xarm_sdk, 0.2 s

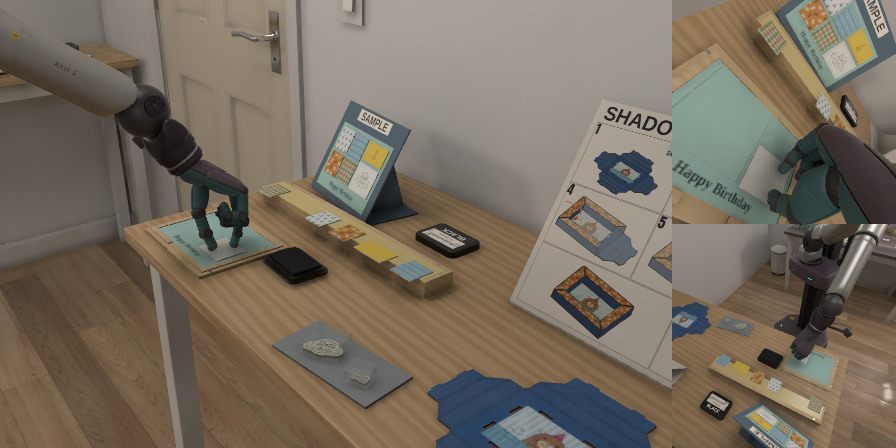R 500 341 26, -4 -30 -95, 95 29 -13, 10, tips 15 29 124, 15 65 126, 6 44 74, -10 40 66, -22 39 60. Base. Camera 421 -691 533, 22 88 -43, 97 -26 -2
arm.set_servo_cartesian([500.2, 341.3, 26.2, -172.2, 16.1, 109.0])
arm.set_gripper_position(89)
arm.move_thumb(15.2, 29.4, 124.1)
arm.move_index(14.8, 65.2, 125.6)
arm.move_middle(6.1, 43.6, 74.1)
arm.move_ring(-9.7, 40.3, 66.0)
arm.move_little(-21.6, 38.7, 60.1)
base.move(0.0, 0.0, 0.0)

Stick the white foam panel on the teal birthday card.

arm.set_servo_cartesian([490.6, 366.9, 22.8, -172.1, 16.0, 109.5])
arm.set_gripper_position(106)
arm.move_thumb(15.1, 29.5, 124.1)
arm.move_index(14.3, 69.9, 126.3)
arm.move_middle(5.7, 43.4, 73.5)
arm.move_ring(-9.8, 40.5, 65.8)
arm.move_little(-21.4, 38.7, 60.1)
